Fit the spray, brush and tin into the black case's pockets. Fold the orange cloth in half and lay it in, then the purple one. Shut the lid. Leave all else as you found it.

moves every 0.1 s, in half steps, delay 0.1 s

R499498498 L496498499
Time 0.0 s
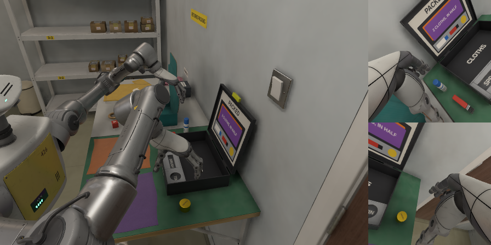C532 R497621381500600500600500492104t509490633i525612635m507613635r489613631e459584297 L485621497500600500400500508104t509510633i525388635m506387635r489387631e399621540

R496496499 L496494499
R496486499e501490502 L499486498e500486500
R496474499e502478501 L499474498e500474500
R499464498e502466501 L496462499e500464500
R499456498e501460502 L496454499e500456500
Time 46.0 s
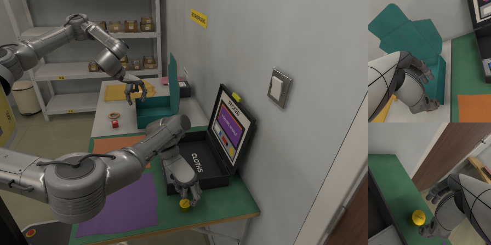C532 R505654386500600500567500426058t513514634i525588636m507588636r489543572e450583328 L446624496500600500426500432043t514479634i525419636m507419635r489456571e375552546

R499498496
hold
hold
hold
R496516499
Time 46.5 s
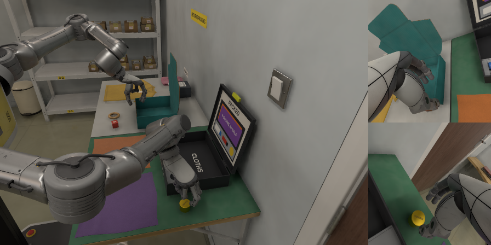C532 R505654385500600500567500426058t513514634i525588636m507588636r489543572e450583328 L446624495500600500426500432043t514479634i525419636m507419635r489456571e375552545

R496534501
R496542501
R496542499
R497538497
R498528499
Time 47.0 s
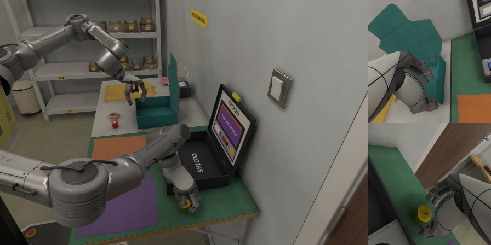C532 R504664385500600500567500426058t513514634i525588636m507588636r489543572e450588329 L446624495500600500426500432043t514479634i525419636m507419635r489456571e375552545

R498514499
hold
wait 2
Rt501503500i500497500m500496500
Rt501505500i500495500m500495500
Ri500495500m500494500
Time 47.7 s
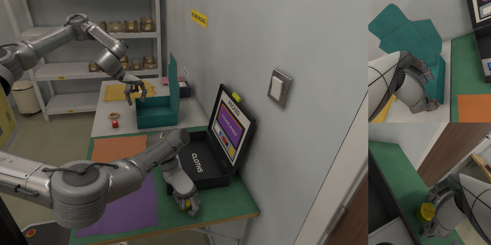C532 R504667385500600500567500426056t513514634i525587636m507587636r489543572e449590330 L446624495500600500426500432043t514479634i525419636m507419635r489456571e375552545

Rt501504500i500494500m500494500
Rt501504500i500494500m500494500
Ri500494500m500494500
Rt501504500i500493499m500494499
Rt501504500i500493499m500494499
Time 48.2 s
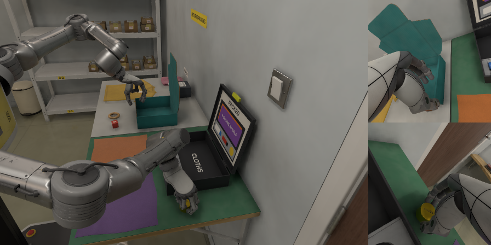C532 R504667385500600500567500426040t514521634i525577636m507577636r489543572e449590330 L446624495500600500426500432043t514479634i525419636m507419635r489456571e375552545

Rt501504500i500494500m500495500
Rt500503500i500499500m500499500r500500499
Rt501509499i499498499m500498499r500500498
Rt501514497i499495498m500496498r500500497
R498490499t501515497m500494498r500500497
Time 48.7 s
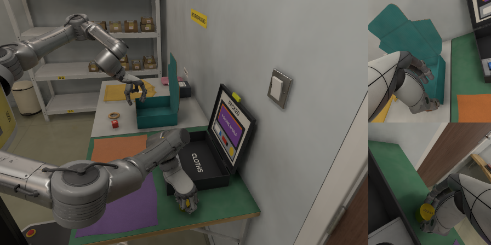C532 R504667385500600500567500426035t514523634i526573636m507574635r489543571e449590329 L446624495500600500426500432043t514479634i525419636m507419635r489456571e375552545

R498474499t501515497i499491498m500492497r500500497
R499456498t501514497r500500497
R497444497t501514497r500500497
R498444499t501515497r500501497
R498456499t501515497r500501497
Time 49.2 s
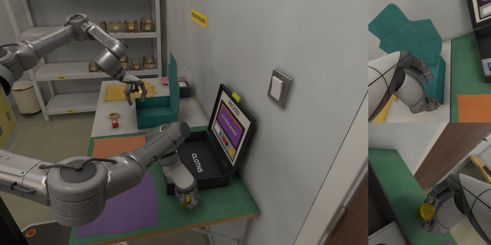C532 R504659385500600500567500426033t514524634i526573635m507573635r489543566e450585328 L446624495500600500426500432043t514479634i525419636m507419635r489456571e375552545

R499474498t501515497r500501497
R499488498t501515497m500493498r500501497
Rt501515497
R498498499t501515497r500501499
Rt501515497r500502499
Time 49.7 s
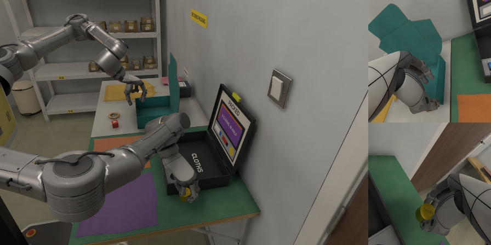C532 R504652385500600500567500426033t514524634i526573635m507573635r489545561e450582327 L446624495500600500426500432043t514479634i525419636m507419635r489456571e375552545

R496488507500498500500t501515497
R489472522500492500500t501515497
R483454543502486499500t501515497e505490518
R476442566502480499500t501515497
R471458579502476499500t501515497
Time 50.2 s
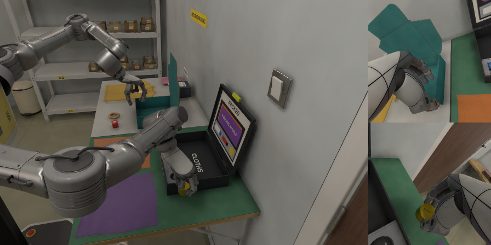C532 R502647390500600501571500430033t514524634i526573635m507573635r489547560e450580329 L446624495500600500426500432043t514479634i525419636m507419635r489456571e375552545

R468496582502476499500t501515497
R474522571503480497500t501515497
R480528550502486499500t501515497
R487520527502492499500t501515497
R493510508t501515497
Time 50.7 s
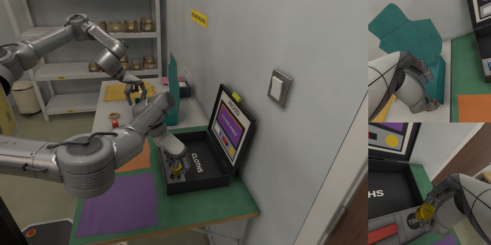C532 R496646410501600502583500445033t514524634i526573635m507573635r489547560e452580339 L446624496500600500426500432043t514479634i525419636m507419635r489456571e375552545

Rt501515497
Rt501515497
Rt501515497
R498506499t501515497i499492498
R498520499498500501500t501515497
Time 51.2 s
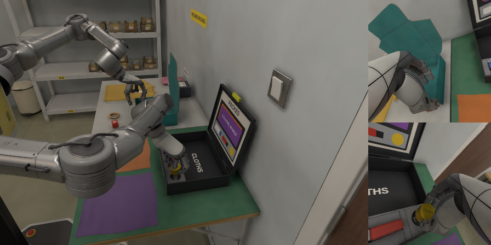C532 R495648411502600503584500446033t514524634i526573635m507573635r489547560e452581340 L446624495500600500426500432043t514479634i525419636m507419635r489456571e375552545

R499528498t501515497
R499526498t501515497
R499522496t501515497
R499520498t501515497
R497514497t501515497
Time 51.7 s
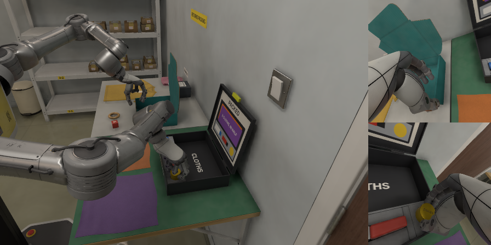C532 R495655411501600502584500446033t514524634i526573635m507573635r489547560e452584341 L446624496500600500426500432043t514479634i525419636m507419635r489456571e375552545

R496504499t501515497
R498498499t501515497
Rt501515497
Rt501515497
Rt500508499i500496499m500496499
Rt500499500i500499500m500499500
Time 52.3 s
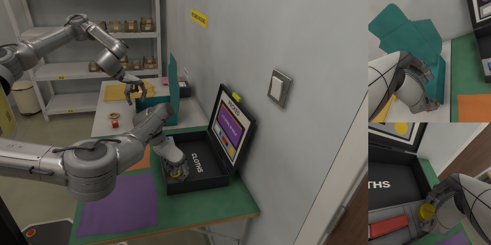C532 R495656411501600502584500446033t514524634i526573635m507573635r489547560e452585341 L446624496500600500426500432043t514479634i525419636m507419635r489456571e375552545

Ri500501500m500501500
hold
Rt500500499i500501500m500501500
Rt500499500i500502500m500501500
Rt499496500i500505500m500505500
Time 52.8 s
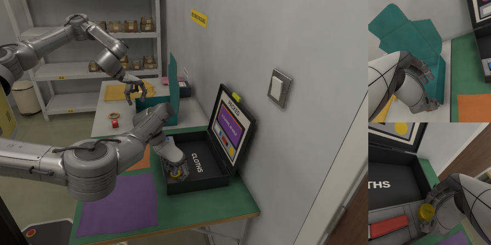C532 R495656411501600502584500446037t514522634i526575635m507575635r489547560e452585341 L446624496500600500426500432043t514479634i525419636m507419635r489456571e375552545

Rt499496500i500507500m500507500r500498505
Rt500498500
Rt500501500r500499506
Rr500499506
Rr500499505
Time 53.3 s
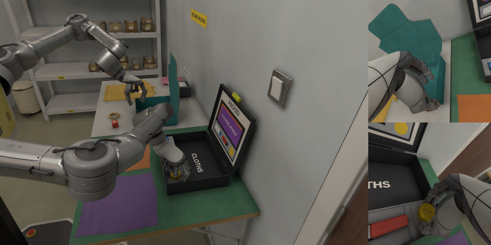C532 R495656411501600502584500446047t513519634i526582635m507582635r489545566e452585341 L446624495500600500426500432043t514479634i525419636m507419635r489456571e375552545

Ri499500500r500499503
Rr500499502
hold
R499486498t500502500i500499500m500499500 L494506494501504498500
R499466498t500507499i500497499m499497499r500500498 L483520488501510498500
R491446501500498500500t500502500i500499500m500499500r500501500 L469540484503518497500
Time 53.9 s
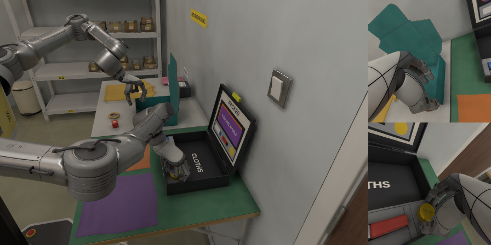C532 R495655411501600502584500446046t514520634i525582635m507582635r489543571e452585341 L446624495500600500426500433043t514479634i525419636m507419635r489456571e375552546

R482432505500494500500t500499500r500500501 L458558479503524497500
R460448513499486498500r500500501e501478496 L453568475502528494500
R432486525499478498500 L452572473502530494500
R412516534497472497500 L450574472502532494500
R407528536497468497500 L448576471504532495500e498536508
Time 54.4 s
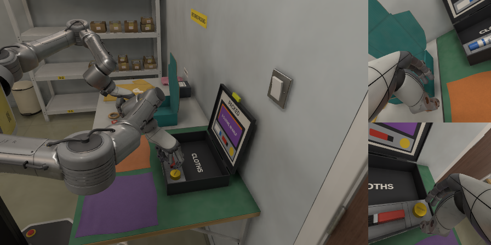C532 R487644414503600502589498455043t514521634i525581635m507581635r489544571e452579339 L436640490504600502413505451043t514479634i525419636m507419635r489456571e372560548

R407530536499468498500 L449572474504530495500
R407530536499470498500 L454568473502528494500
R408530534499470498500e499526529 L461556478501524496500
R407528536499470498500e498530533 L471540485501518498500
R408528534499468498500e498520541 L482522490501510498500
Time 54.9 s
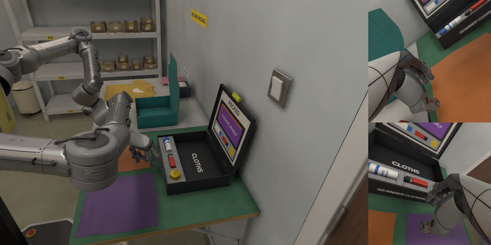C532 R462652424506600501598494482043t514521634i525581635m507581635r489544571e452583346 L424659483509600502403510477043t514479634i525419636m507419635r489456571e371571550

R408528534499468496500e499496556 L492508493501504498500
R410528533499470496500e497494564
R413526532497472497500
R427522526498476499500e492508552
R447514517500482500500e495488542
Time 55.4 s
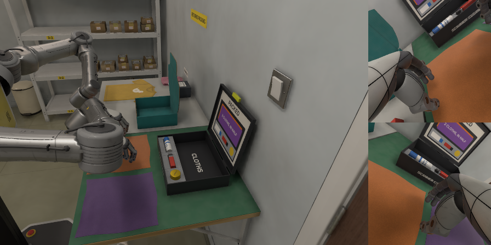C532 R438660434510599502599490510043t514521634i525581635m507581635r489544571e451585360 L422662482511599502402511482043t514479634i525419636m507419635r489456571e371573550

R470508510500490500500e496482532
hold
R496498499
hold
R499498498
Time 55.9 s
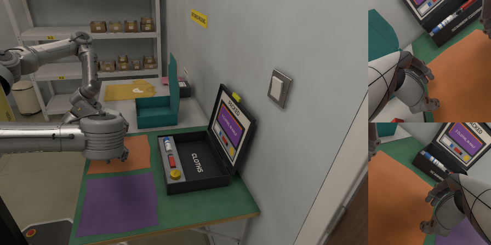C532 R431662437510599502598490519043t514521634i525581635m507581635r489544571e450583368 L422662482511599502402511482043t514479634i525419636m507419635r489456571e371573550

hold
hold
R499500498
hold
R499500496
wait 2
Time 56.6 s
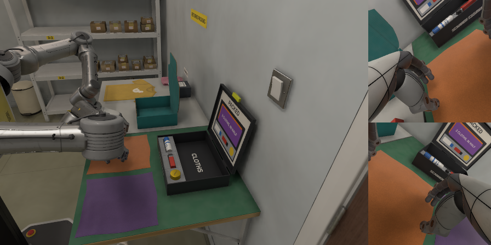C532 R431662436510599502598490519043t514521634i525581635m507581635r489544571e451583367 L422662482511599502402511481043t514479634i525419636m507419635r489456571e371573550

R498508499 L499508498
R500518500 L499518498
R500522500 L499524498
R498522499 L499524498
R498520499 L499522498
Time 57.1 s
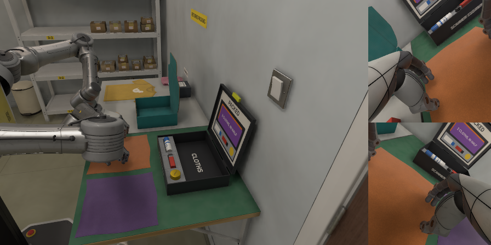C532 R431666437510599502598490519043t514521634i525581635m507581635r489544571e450585368 L422665482510599502402511481043t514479634i525419636m507419635r489456571e371576550

R500518500 L501518498500500500500
R516510503 L515510500
R532502504 L530504505
R544502505 L544504507
R548504506t501505500 L550506509500500500500t501493500
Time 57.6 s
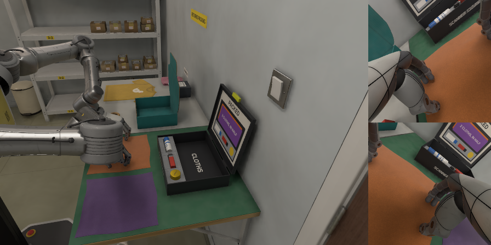C532 R434669437510600502598490519048t513516634i525581635m507581635r489544571e450586367 L425669482510600502402510481050t513485635i525419636m507419635r489456571e373578549

R546504506500500500500t501508500 L546506508499500502500t502489499
R541504504499500502500t502511500 L539506508499500502500t503485499
R527504502t502513500 L527504506t503483499
Rt502513499 Lt503482499
Rt501509499m500499500 Lt503484498
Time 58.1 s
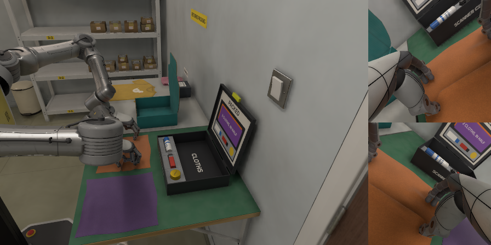C532 R443669439507600501598493519050t513514635i525581635m507581635r489544571e451584364 L434669484506600501402506481050t513486634i525419636m507419635r489456571e376576548

Rt501510498i500496499m499496499r500500499 Lt501492499i500502500m500501500
R502504499501500498500t501512498i500493499m499493498r500500497 Lt500494499i500505499m500504499r500500499
Rt501503500i500501500m500502500r500500501 Lt500499500m500504499r500500497
R501502498t500499501i500501501m500501501r500500501 Lm500504499
R497500497i500498501m500497501 L497500497t500492499i500505500m500505499r500500497
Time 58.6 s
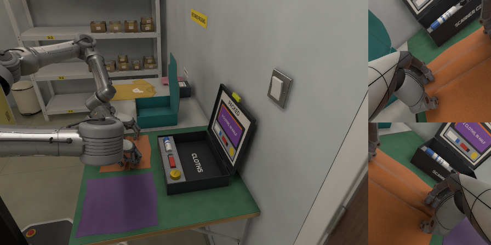C532 R444669439507600501598493519037t514523634i525576635m506576634r489543570e451584364 L435669484507600501402507481035t514475633i525423635m507423635r489456570e376576548

R493498496m500496500 L495498496t501484497i499509499m500508498r500500497
R491498495i500494500m500495500 L493498496t501481496i499509498m500509498r500500497
R491500495i500494500m500495500 L493498496t501485496i499508498m500508498r500499497
R490500497i500494500 L490498497t500491497i500507499m500507499r500499497
R490500497i500494500m500495500 L490498497t499495499r500499497
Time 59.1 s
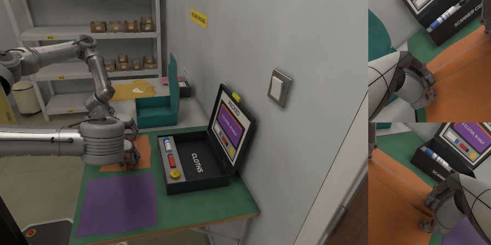C532 R443669439508600501598492519033t514523634i525572636m507572635r489544571e451584364 L434670484507600501402508481006t518457630i524434633m507434632r489456565e375576548

R490500497i500494500m500495500 L492498498t499496499i500505499m500504499r500499497
R493500496i500494500m500495500 L493498496t499494499i499505499m500505499
R493500496i500493500m500495500 L493498496t499494498i499505499m500506499r500499499
R490500497i500493500m500495500 L493500496t499493498i499505499
R490502497i500493499m500495500 L492500498t500492497i500506498m499506498
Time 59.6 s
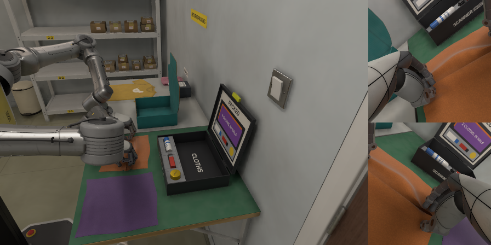C532 R441669439508600501598492519024t514523634i526562636m506564635r489544571e451584365 L432669484508600501402508481000t518454630i524439633m507438633r489454561e375577548

R492502498i500493499m500495500 L490500497t500491497i500507498m499506498
R490502497i500494499m500495500 L490500497t500491497m500507498
R490502497i500495499m500495500 L491500495t500490497
R490502497t499495500m500494500 L493498496t500489496i498507498m500507497
R490502497m500494499 L492498498t500489496m499508497
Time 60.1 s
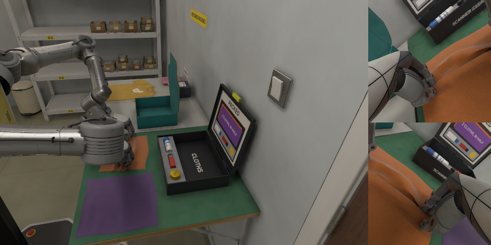C532 R440669439508600501598492519014t514525634i526552635m507557636r489544571e451584365 L430670484508600501402508481000t518455631i525440634m507439634r489454561e374577549

Rt501508499i499498499m500496498 L494500498t500489496
R495502496t502519497i498495498m499493495r500500498 Lt500488495i499508497
Rt503525495i497492497m499490494r500500497 Lt500488496
Rt502520495i497493497m499491496r500500497 Lt500488496m500508497
Rt501516495r500500497 Lt501487495
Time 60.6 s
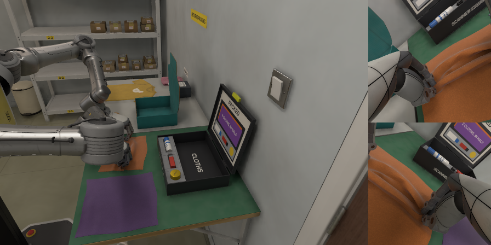C532 R438669438508600501598492519000t516535632i525548633m506550633r489544569e451585366 L430670483508600501402508481000t518455632i525440634m506440634r489454561e374577549

Rt501517495m499493497r500500497 Lt501487495i498509497
Rt501517495r500500497 Lt501487495m499509496
Rt501517495r500501497 Lt501487495
Rt501517494m501493496r500501497 Lt501486495
R499498498t501517494r500501497 L499498498t501486494i499509497
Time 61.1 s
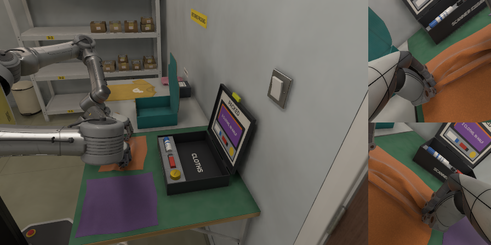C532 R438669438508600501598492519000t516536633i523549634m504548633r489544564e451585365 L430670483508600501402508481000t518455632i525441634m506441634r489454561e374577549

R499496498t501517494 L499496498t501486494
Rt501517494i498492496r500501498 Lt501486494
Rt501517494 Lt501485494
Rt501517494r500502499 Lt501485494i498509497
Rt501517494 Lt501485494m500509496
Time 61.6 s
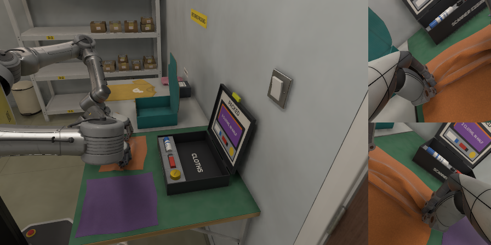C532 R439669438508600501598492519000t516537633i523550634m507548634r489546561e451584365 L430669483508600501402508481000t518455632i525441635m506441634r489454561e374577549

Rt501517494 Lt501485494
Rt501517494 Lt501484494
Rt501517494 Lt501484494
Rt501517495 Lt501484494i498509496
R498496499t501517495 L498496499t501484494
R498476499t501517494 L498476499t501484494m500509496
R499456498t501517494 L499454498t501484494
R499448498t501515495e503472490 L497446497t501484493i498510496e496458499
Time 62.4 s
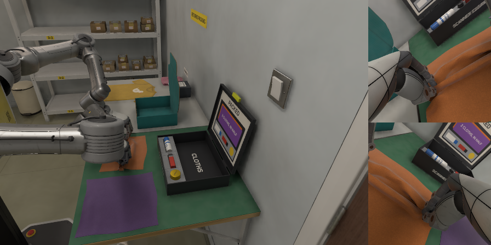C532 R439666438508600501598492519000t517539633i523547633m507549634r489547560e451583365 L430666484508600501402508481000t518455633i525441635m507443634r489454561e373575549

R499452498t501515495 L499452498t501484493
R499470498t501516494 L499470498t501484493
Rt501516494i499493497 L499488498t501484493
R498498499t501516494 Lt501484493
Rt501515495 Lt501484493
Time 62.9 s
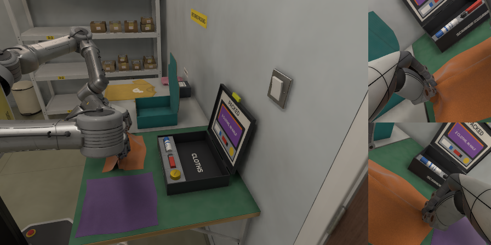C532 R438658438508600501598492519000t517539633i524548633m507549634r489547560e452578364 L430658483508600501402508481000t518455633i525441635m507443634r489454561e372568550

Rt501516495 Lt501484493
Rt501516494 L499498498t501484493
Rt501516494 Lt501484493
Rt501516494 L501498498t501484493
Rt501516494 Lt501484493
Rt501516495 Lt501484493
Rt501516495 Lt501484493
Rt501516494 Lt501484493
Rt501516494 Lt501484493
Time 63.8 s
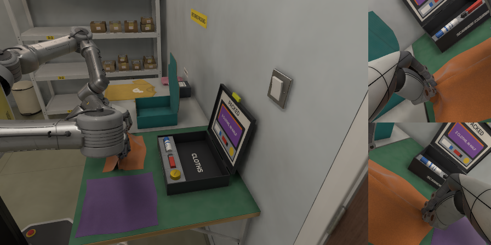C532 R438658438508600501598492519000t517540633i525549634m507549634r489547560e452577364 L430658483508600501402508481000t518455632i525442635m507443634r489454561e372568550

Rt501516494 Lt501484493
Rt501516494 Lt501484493
Rt501516494 Lt501484493
Rt501516494 Lt501484493
Rt501516494 Lt501484493
Rt501515494 Lt501484493
Rt501515494 Lt501484493
Rt501515494 Lt501484493
Rt501515494 Lt501484493
Rt501515495 Lt501484493
Rt501515495 Lt501484493
Rt501515495 Lt501484493
Rt501515494 Lt501484493
Rt501515494 Lt501484493
Rt501515494 Lt501484493
Rt501515494 Lt501484493
Rt501515494 Lt501484493
Rt501515494 Lt501484493m499508496
R499484498t501515494 L499484498t501484493
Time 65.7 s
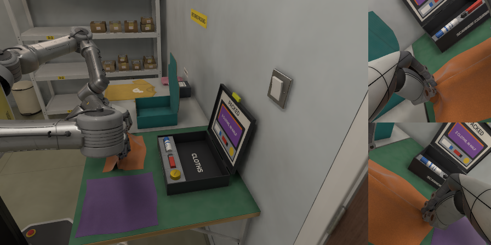C532 R438658438508600501598492519000t517541633i525549634m507549634r489547560e452577364 L430658483508600501402508481000t518455632i525442635m507443634r489454561e372568550

R499460498501500498500t501515495 L499460498t501484493
R504434495t501515495 L504432495501500498500t501484493
R511412491501500496500t501515494 L509412490501500496500t501484494
R535412481501500496500t501515494 L531412480501498496500t501484494
R561428471501498496500t501515494 L559428470503498497500t501484494
